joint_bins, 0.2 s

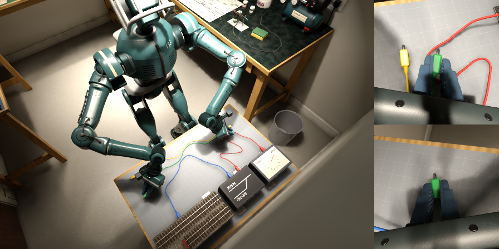R joints 74 49 -93 95 -138 94 119, 519 -373 41, 25 -59 -77, -93 -38 0, 12. L joints 90 12 -115 85 -115 96 141, 517 143 43, 29 58 -76, 90 -44 0, 12. Torso joints 385. Base. Camera 847 -353 1057, -43 29 -86, 60 80 -3

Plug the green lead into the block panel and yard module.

132 127 127 132 123 116 108 0 131 118 129 122 122 119 107 0 128 128 128 128
